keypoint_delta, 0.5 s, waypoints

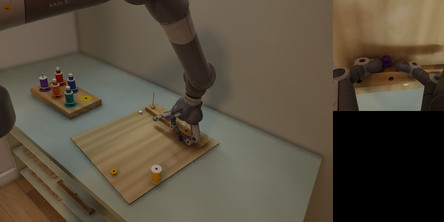R 106 582 741, -10 99 10, -67 -14 73, 23, tips 0 -24 158, 30 124 157, 0 22 160, -30 125 157. Base. Camera 606, 5 53 84, 100 -8 0

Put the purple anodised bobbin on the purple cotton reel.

R499509499496499506507501494t500502499i500500500m500496499r500499501 B500500500
